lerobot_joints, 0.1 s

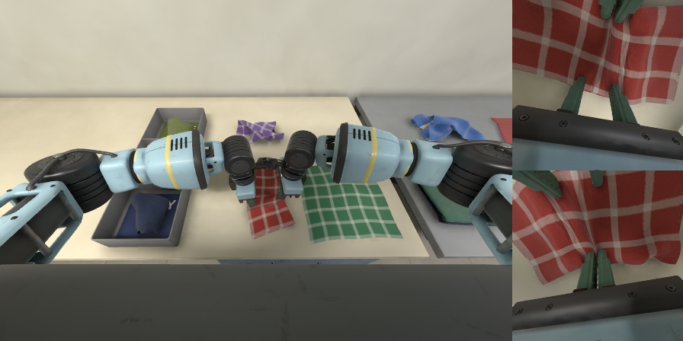R joints 95 28 -96 98 76 -72 -22, 461 -83 814, -1 12 -99, 100 7 0, 4. L joints 90 19 -89 95 69 -78 -9, 451 16 815, 2 -13 -99, -100 -7 -1, 39. Torso joints 446. Base. Head 0 54. Camera 164 0 1350, 59 0 -81, 0 -100 0
{"right_j1.pos": 95.3, "right_j2.pos": 28.2, "right_j3.pos": -96.1, "right_j4.pos": 97.8, "right_j5.pos": 76.1, "right_j6.pos": -72.3, "right_j7.pos": -22.4, "right_grip.pos": 4, "left_j1.pos": 89.5, "left_j2.pos": 19.3, "left_j3.pos": -89.5, "left_j4.pos": 95.4, "left_j5.pos": 68.7, "left_j6.pos": -77.8, "left_j7.pos": -9.3, "left_grip.pos": 35, "t1.pos": 445.7, "forward.pos": 0.0, "left.pos": 0.0, "turn_left.pos": 0.0, "pan.pos": 0.0, "tilt.pos": 53.9}

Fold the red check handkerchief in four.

{"right_j1.pos": 95.5, "right_j2.pos": 28.4, "right_j3.pos": -96.0, "right_j4.pos": 98.1, "right_j5.pos": 76.3, "right_j6.pos": -72.5, "right_j7.pos": -22.4, "right_grip.pos": 0, "left_j1.pos": 89.6, "left_j2.pos": 19.5, "left_j3.pos": -89.4, "left_j4.pos": 95.4, "left_j5.pos": 68.8, "left_j6.pos": -77.8, "left_j7.pos": -9.4, "left_grip.pos": 39, "t1.pos": 445.4, "forward.pos": -0.2, "left.pos": 0.0, "turn_left.pos": 0.0, "pan.pos": 0.0, "tilt.pos": 53.8}
